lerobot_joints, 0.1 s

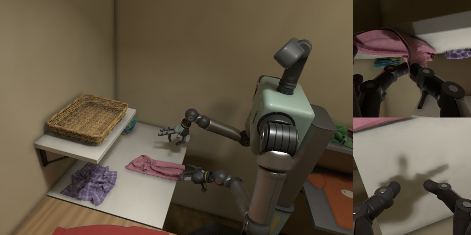R joints -3 4 -9 115 6 -92 3, 501 -200 913, 33 0 -94, 94 2 33, 31, tips 0 -25 145, 23 102 129, 0 23 147, -23 102 129. L joints -6 22 -73 103 57 -23 -90, 391 1 852, 85 -21 -47, 31 94 14, 0, tips 0 5 145, 23 -78 145, 0 -10 147, -23 -78 145. Torso joints 865. Base. Camera 309 959 1833, 14 -83 -53, -96 -25 13
{"right_j1.pos": -3.3, "right_j2.pos": 4.4, "right_j3.pos": -9.5, "right_j4.pos": 115.2, "right_j5.pos": 5.7, "right_j6.pos": -92.1, "right_j7.pos": 3.3, "right_grip.pos": 24, "right_thumb_x.pos": 0.0, "right_thumb_y.pos": -25.2, "right_thumb_z.pos": 145.2, "right_index_x.pos": 23.0, "right_index_y.pos": 102.5, "right_index_z.pos": 129.3, "right_middle_x.pos": 0.0, "right_middle_y.pos": 23.4, "right_middle_z.pos": 146.6, "right_ring_x.pos": -23.0, "right_ring_y.pos": 102.3, "right_ring_z.pos": 129.1, "left_j1.pos": -6.2, "left_j2.pos": 21.6, "left_j3.pos": -73.2, "left_j4.pos": 102.9, "left_j5.pos": 56.5, "left_j6.pos": -23.4, "left_j7.pos": -89.9, "left_grip.pos": 0, "left_thumb_x.pos": 0.0, "left_thumb_y.pos": 5.5, "left_thumb_z.pos": 145.4, "left_index_x.pos": 23.0, "left_index_y.pos": -77.8, "left_index_z.pos": 145.2, "left_middle_x.pos": 0.0, "left_middle_y.pos": -9.7, "left_middle_z.pos": 147.2, "left_ring_x.pos": -23.0, "left_ring_y.pos": -77.7, "left_ring_z.pos": 145.0, "t1.pos": 865.2, "forward.pos": 0.0, "left.pos": 0.0, "turn_left.pos": 0.0}

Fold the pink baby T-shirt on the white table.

{"right_j1.pos": -3.3, "right_j2.pos": 4.4, "right_j3.pos": -9.4, "right_j4.pos": 115.2, "right_j5.pos": 5.7, "right_j6.pos": -92.1, "right_j7.pos": 3.3, "right_grip.pos": 25, "right_thumb_x.pos": 0.0, "right_thumb_y.pos": -25.1, "right_thumb_z.pos": 145.3, "right_index_x.pos": 23.0, "right_index_y.pos": 101.9, "right_index_z.pos": 129.6, "right_middle_x.pos": 0.0, "right_middle_y.pos": 23.3, "right_middle_z.pos": 146.7, "right_ring_x.pos": -23.0, "right_ring_y.pos": 102.4, "right_ring_z.pos": 129.0, "left_j1.pos": -5.1, "left_j2.pos": 21.1, "left_j3.pos": -74.8, "left_j4.pos": 102.2, "left_j5.pos": 58.1, "left_j6.pos": -23.8, "left_j7.pos": -98.7, "left_grip.pos": 0, "left_thumb_x.pos": 0.0, "left_thumb_y.pos": -24.3, "left_thumb_z.pos": 125.2, "left_index_x.pos": 23.0, "left_index_y.pos": -77.4, "left_index_z.pos": 145.3, "left_middle_x.pos": 0.0, "left_middle_y.pos": 34.4, "left_middle_z.pos": 115.2, "left_ring_x.pos": -23.0, "left_ring_y.pos": -77.6, "left_ring_z.pos": 144.6, "t1.pos": 865.2, "forward.pos": -0.2, "left.pos": 0.0, "turn_left.pos": 0.0}
